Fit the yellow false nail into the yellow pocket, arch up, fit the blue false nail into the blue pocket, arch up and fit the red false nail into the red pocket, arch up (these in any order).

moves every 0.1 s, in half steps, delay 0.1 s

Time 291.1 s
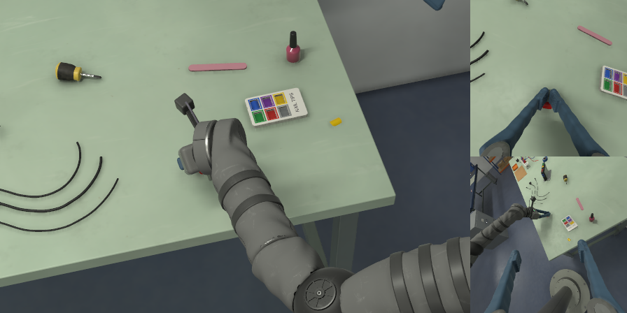C552 R560704487435573481508532594124e644694561 L465788471478582553592500538002e516723363

L498480501484500495500
L504484495472500490500
L508484489463500485500
L510488481458500484500
L512494476458500484500
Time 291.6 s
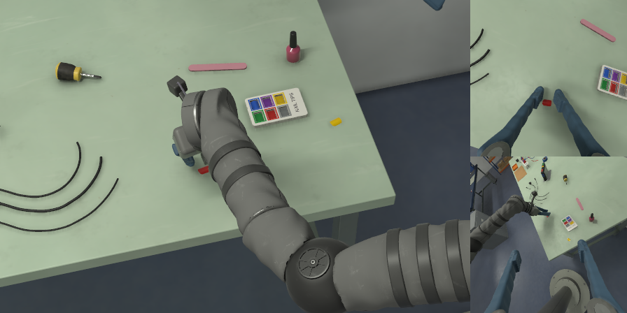C552 R560704487435573481508532595124e644694561 L466784470486593535592500538023e514715373

L516502474456500484500
L515508472456500484500
L515508477460500484500
L512506480467500488500
L509504486478500491500
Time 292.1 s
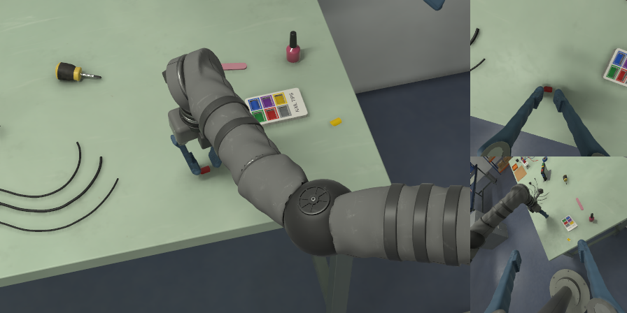C552 R560704487435574481508532595124e644694561 L469785464498600505592500538023e515710391

hold
L501502497495500498500
hold
L500500500
hold
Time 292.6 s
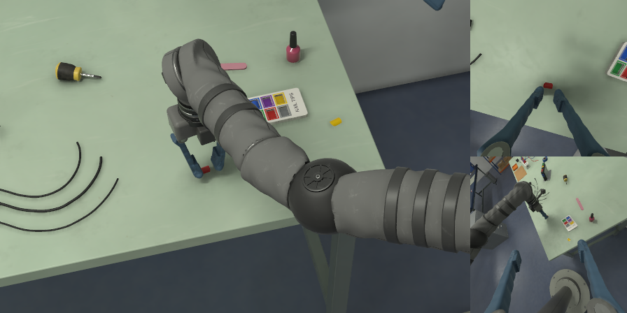C552 R560704487435573481508532595124e644694561 L470786463500600500592500538023e516709395

hold
L498506505
L498510510
L497514513
L496514513
L496512509
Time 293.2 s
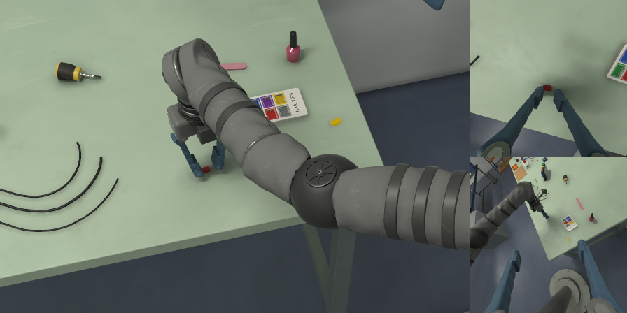C552 R560704487435573481508532595124e644694561 L469787465500600500592500538023e518710399

L499512507
L500510500
L500508500
L500506500
L500506500
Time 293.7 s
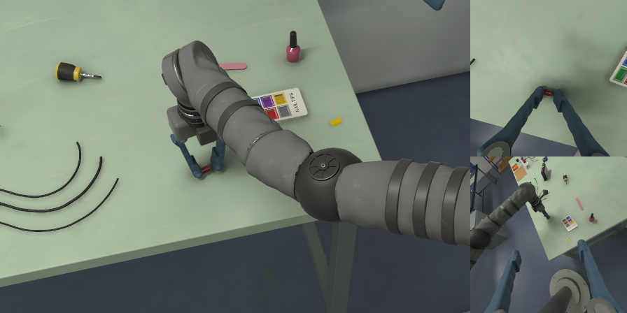C552 R560704487435573481508532595124e644694561 L469790466500600500592500538023e519711400

hold
L500504500
hold
hold
hold
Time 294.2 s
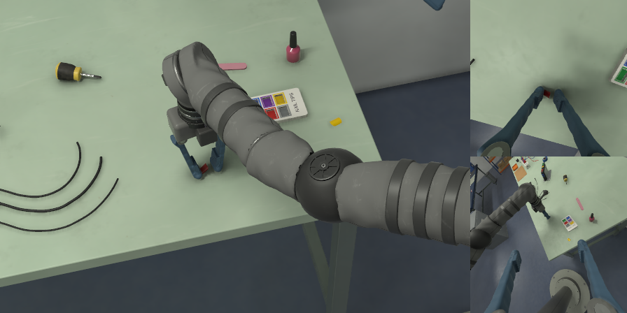C552 R560704487435573481508532595124e644694561 L469790466500600500592500538023e519711401

hold
L502500499500502500485
hold
hold
hold
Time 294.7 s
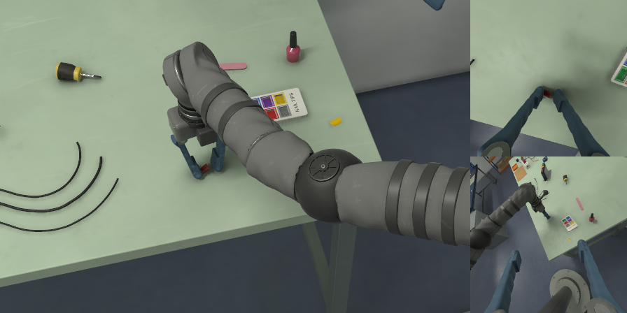C552 R560704487435573481508532595124e644694561 L469790466500600500593501537023e519711400

hold
hold
hold
hold
hold
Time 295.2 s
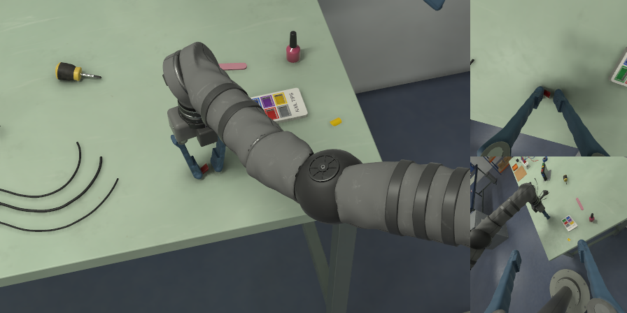C552 R560704487435573481508532595124e644694561 L469790466500600500593500537009e519711400

L501502502
hold
L504500503
L506498503
L503496501
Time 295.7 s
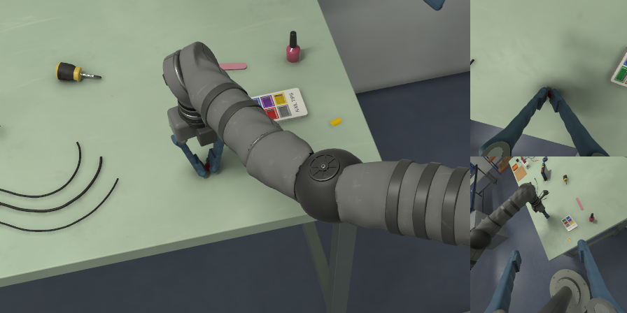C552 R560704487435573481508532595124e644694561 L469790466500600500593500537005e519711400

L496494497
L494494497
L495496498
hold
hold
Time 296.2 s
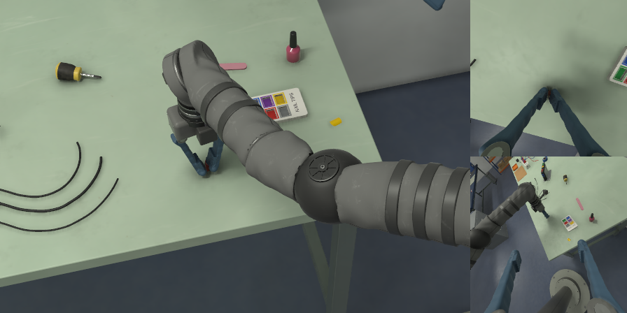C552 R560704487435573481508532595124e644694561 L469789466500600500593500537006e519710400

hold
hold
L500500500500500500494
hold
hold
hold
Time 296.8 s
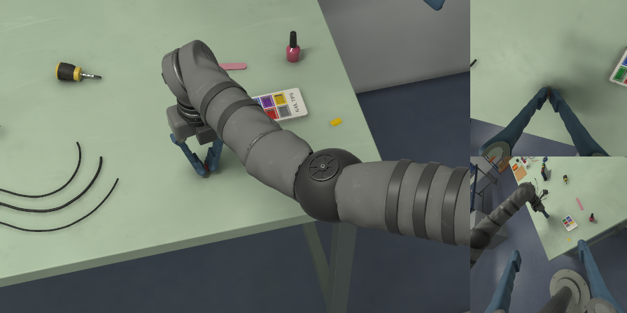C552 R560704487435573481508532595124e644694561 L469789466500600500593500537006e519710400

hold
hold
L500500500500498500500
L505492504502490499500
L511482508502480499500
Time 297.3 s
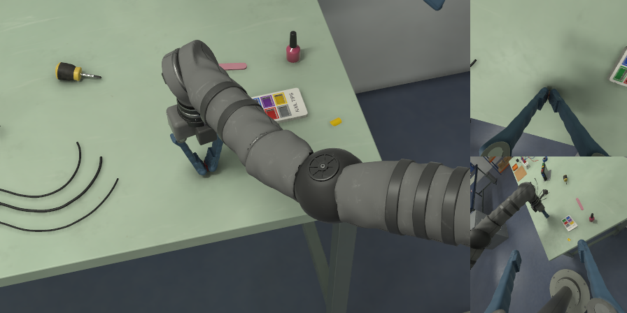C552 R560704487435573481508532595124e644694561 L469789466500600500592500538002e518710400

L518470513500470500500
L523466518499462498500
L528466524499458498500e496476505
L533470528499458498500
L537478528500458500500
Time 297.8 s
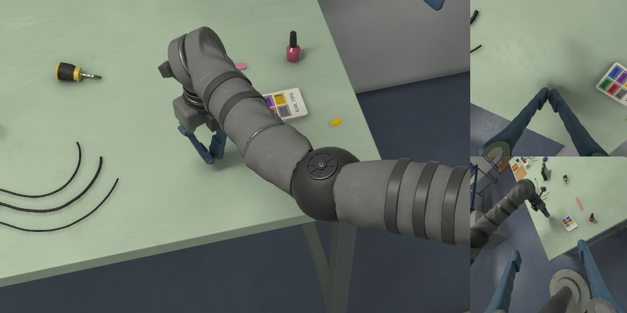C552 R560704487435573481508532594124e644694561 L473782470500600500579500561002e517706400

L538484530500458500500
L538490530500456500500
L542496533499456498500
L542500533499456498500
L542502533500458500500
